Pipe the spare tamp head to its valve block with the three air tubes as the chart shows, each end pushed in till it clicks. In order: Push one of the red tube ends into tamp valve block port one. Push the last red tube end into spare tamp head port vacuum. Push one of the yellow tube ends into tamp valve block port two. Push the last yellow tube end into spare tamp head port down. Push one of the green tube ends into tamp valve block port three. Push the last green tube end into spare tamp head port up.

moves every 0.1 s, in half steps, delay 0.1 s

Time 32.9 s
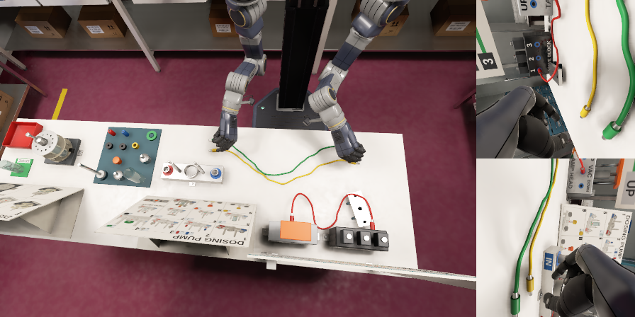C571 R459726339428564472537500407013t515527624i515566626m506543574r490540566l479539560e499737436 L583723323578561487517500599012t515472624i515434626m506456574r490460566l479461560e576733413

R499490494500532503500i500499500
R499492494500530503500
R500492497499524502500i500501500e543488471
R498494499499516502500e532490479
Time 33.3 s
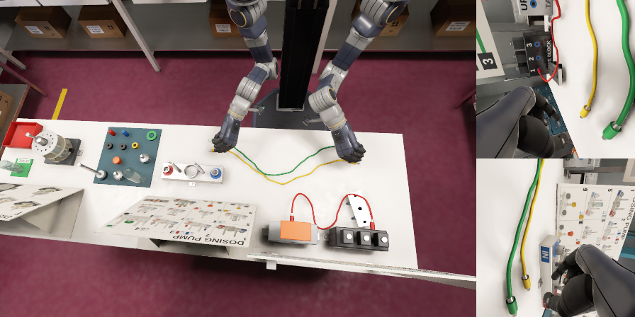C571 R459724338423563491513501401012t515528624i515565626m506543574r490540566l479539560e511735427 L584723323578561487517500599012t515472624i515434626m506456574r490460566l479461560e576733413

R500496500499508502500
hold
hold
hold
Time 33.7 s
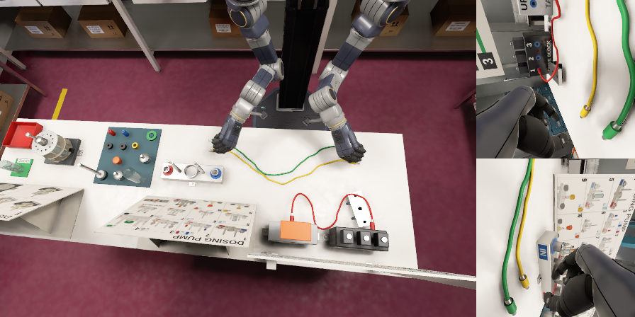C571 R458723338422562496505500400012t515527624i515566626m506543574r490540566l479539560e515734425 L584723323578561487517500599012t515472624i515434626m506456574r490460566l479461560e576733413

R499514502 L496514499502506501500
R496528502500502500500 L490530497500512503500
R496536502 L488538496499516502500
R498538503 L488540496500516500500
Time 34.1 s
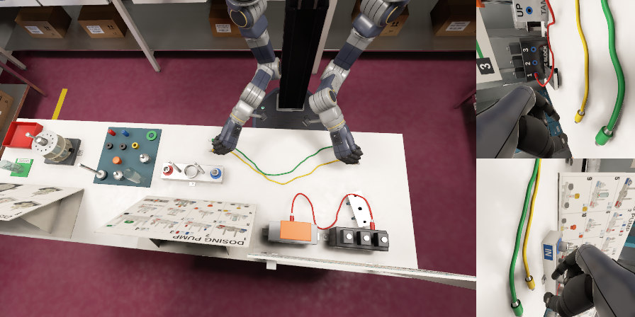C571 R458727338422562497504500400012t515527624i515566626m506543574r490540566l479539560e512735427 L582727322576562482523500597012t515472624i515434626m506456574r490460566l479461560e578734414

R499538502 L491538498500510500500
R499534502 L496534499500506500500
R499526502 L497526500
R502518501500500500500 L502518501
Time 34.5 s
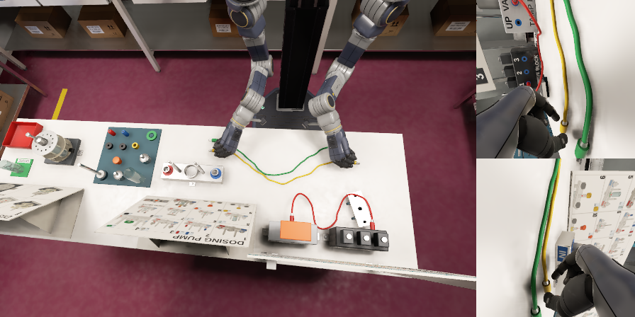C571 R457735338422562497504500400012t515527624i515566626m506543574r490540566l479539560e505737432 L580735321575562477530499595012t515472624i515434626m506456574r490460566l479461560e584736418

L502510501
hold
R502502501
Rt500504500i500494499 Lt500495500i500505500
Ri501494500 Lt501494500i501506500
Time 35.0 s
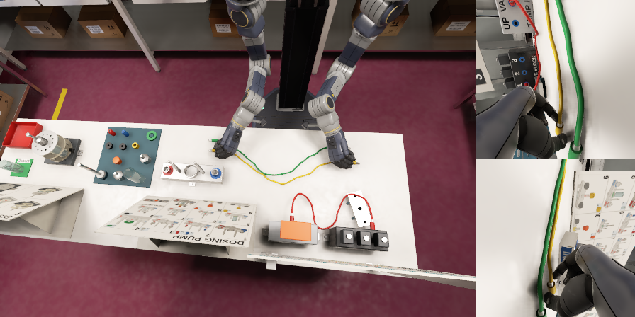C571 R457737338421562497504500400012t514528624i515566626m506543574r490540566l479539560e503737434 L580737321575562476530500595012t515472624i515434626m506456574r490460566l479461560e585736419

Rt501505500i501494500 Li501507500
R500502503t501504500i501493500 Lt500495500i501509499
Rt500504500i501492499 Lt500496500i501509499
Rt500504500i501491499 Lt500495500i501510499
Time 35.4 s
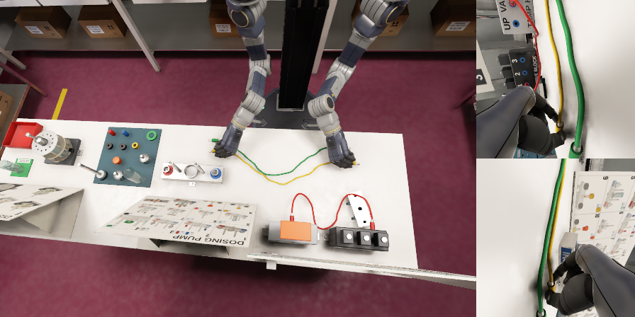C571 R458737337421562496504500400006t515532624i515563626m506543574r490540566l479539560e503737434 L580737321575562476530500595004t515466624i515438627m506456574r490460566l479461560e585736419

Rt500504500i501491499 Lt500497499i501508498m500500499
Rt501503499i501493498 Lt501492497i502512496m500500497r500500498l500500498
Rt501507497i502489496m500500498r500500498l500500498 Lt502488496i503516494r500500497
Rt502511496i503485494m500500497r500500497 Lt502488496i503515494m500500497r500500497l501500497
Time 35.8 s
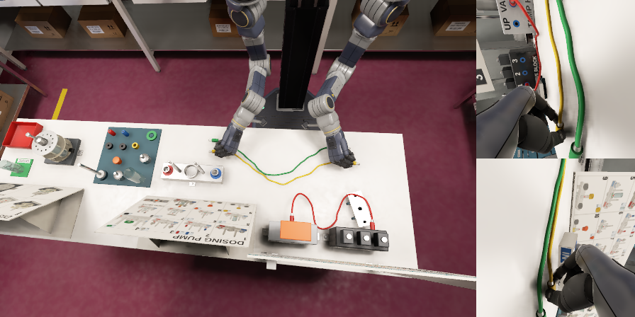C571 R458737337421562496504499400002t515534625i515560627m506543574r490540566l479539560e503737434 L580737321575562476530501595002t515465625i515440627m507456573r490460566l478461559e585736419

Rm500500497r500500497l501500497 Lt502487496i503516495m500500497r500500497
Rt501511496m500500497r500500497 Lm500500497r500500497l501499498
Rm500500497r500500497l501501497 Lm500500497r500500497l501499498
Rt501511497m500500497r500500497
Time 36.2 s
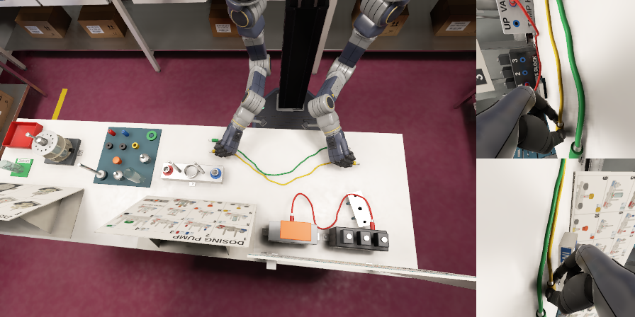C571 R458737337421562496504499400001t515535624i516559626m506544571r490540562l479539557e503737434 L580736321575562476530501595001t515464624i516441627m507456569r490460562l479460556e585736419

Lm500500497r500499497l500500498
R500500503t501514496i502484494m500500497r500501497l500500498 L502502504t502485495i503518493m500500497l500500498
R500480503t502519494i504479492m500500497l500500498 L503480502t502480493i504523491m500500497r500499497l500500498
R502452501500498500500t502519493m500500497l500500498 L502454501502502501500t502480492i504523490m500500497l500499498
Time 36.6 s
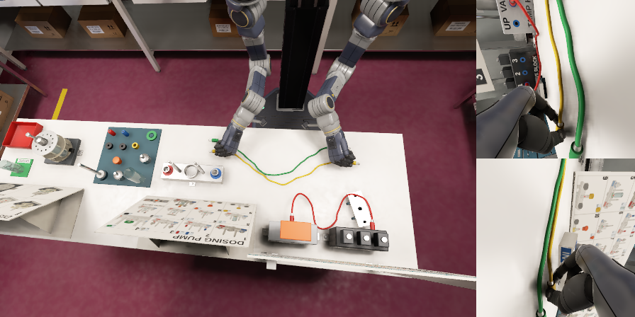C571 R458737338421562496504500400001t515535624i516558626m506544567r490540559l479540554e503737434 L580736321575562476530500595001t515464624i516441627m507456566r490459559l479460553e585736419

R508432493500486500500t501513495i501484494m500500497r500501498l500501498 L501438493499512502500t502485495i503517494m500499498r500499498
R516428487500474500500t502508498i496489496m500501498e551484451 L501438486500524500500t501490497i500512496l500499499
R519438482500468500500t505509498i497488496r499501499e537484456 L500452480500532500500m500499499r500499499
R519454479500464500500t505512496i501487495m500501499r499502499l500501499e520488462 L500468477500534500500t502488497i501513496r499498499
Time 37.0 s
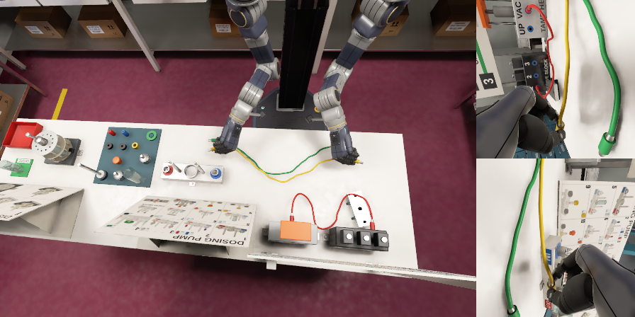C571 R459724335423562489514500401001t513535624i517558626m506544563r490541556l479541551e513735426 L580725319572562470539500592002t515465624i516441626m507455563r490458556l478458551e581735415

R520462478500462500500t504515495i502486495 L500476477500536500500t503486496i503515495
R520464478500462500500t503517494i503484494 L500478477500536500500t503484495i503517494
R520466478499462502500t502519493i503482493 L500478477500536500500t502482494i503519493
R523468477499462502500t502520492i504480491 L500480480499536502500t502480493i503521492
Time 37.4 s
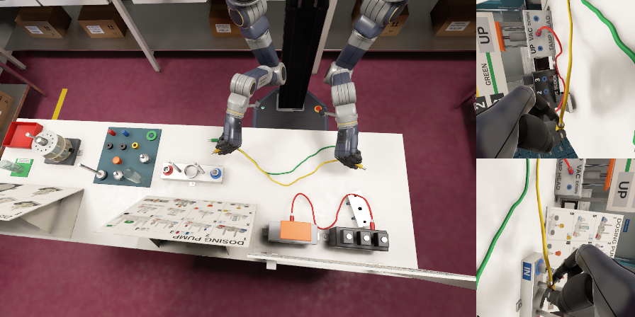C571 R464715329429563468541500409002t516535624i516558626m506545562r490543556l478542551e516732417 L580719313561563452562499578002t515465625i516441627m507455562r490457555l478458551e581735413

R527472475500462500500i504480492 L501484483499536502500t503478492i504523491
R531478474500462500500 L503488487500536500500
R535484472500462500500t503519493i499479491 L503492490500536500500
R539490470500462500500e502482461 L502494491499538502500i500523490e498494480
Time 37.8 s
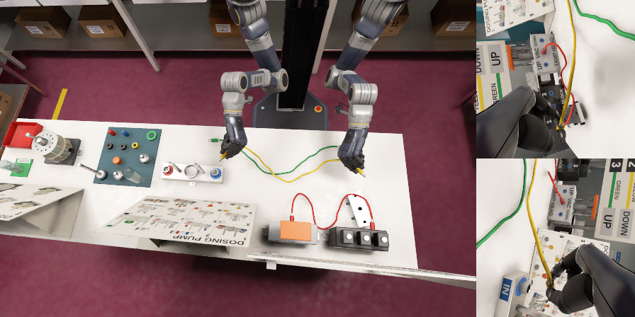C571 R470709323441562449566500425000t514537623i522558626m506545562r490543556l478542551e516729407 L579716308546563437581500559001t515464625i520442627m507455562r490457555l478458551e581734409

R542496469498462499500t507515495e502482466 L502496494499538502500
R543500468500462497500t509517494i497478490e498484468 L502498497500536500500t506480492
R544500466500462500500e495484468 L502500497500536500500t507483494i501520492
R547500463500462500500t510516494i499480491e495482468 L502500491500536500500t507480492i502522491
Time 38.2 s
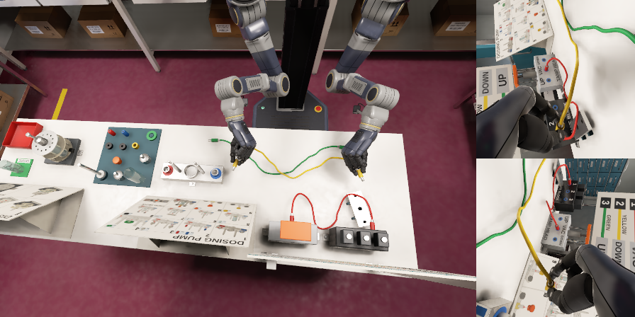C571 R480708315458562434585500447000t513536623i520558626m506545562r490543556l478542551e517725399 L579715306526562426594500534001t513464624i518442627m507455562r490457555l478458551e582733404

R555508456500462500500t507520492i504481492e498482470 L502504478500536500500t506479492
R562518447500464500500t503521492e500482474 L498508463500534500500
R567528438500470500500t500521492i503482493e503484480 L496512446500528500500t503479492
R568534434498476499500t500520493i501480492e505486484 L494516434500522500500
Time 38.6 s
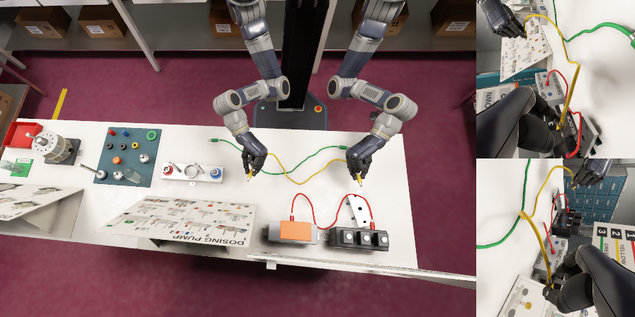C571 R493710305478562425596501473001t520535624i519557626m506545562r490543556l478542551e516721393 L578716300506562422600500507001t517465625i516442627m507455562r490457555l478458551e582729394

R565538434498482499500e507486485 L491518427500516503500
R559538435498488499500 L490518426499512502500
R547536440500492500500t503521492i499479491 L489518433500510500500
R532530449500494500500 L493518441500506500500
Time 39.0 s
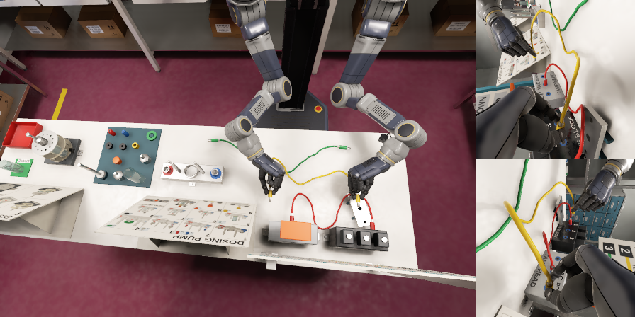C571 R508718289490562422599500487001t516535624i521557626m506545562r490543556l478542551e518718390 L576720284494562422600501493001t517465625i517442627m507455562r490457555l478458551e582722382

R515524458498496499500t507521492 L495516455
R502516468t509521492i496479490 L495514468498500499500
R497508485 L497508485
Rt511517494i497482492 Lt502482493i502519492
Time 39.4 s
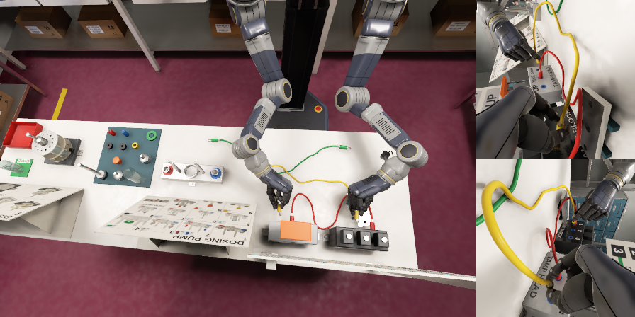C571 R513724279493562422600500491000t513535624i523556626m506545562r490543556l478542551e517715385 L575724273492562422600501490001t517465625i517442627m507455562r490457555l478458551e584717375

Rt507511497i497489496 L499498504500500500500t502484494i502517493
Rt504509497i497491496 Lt502489497i502510497
R499498502t502511497 Lt502488496
Ri501492497
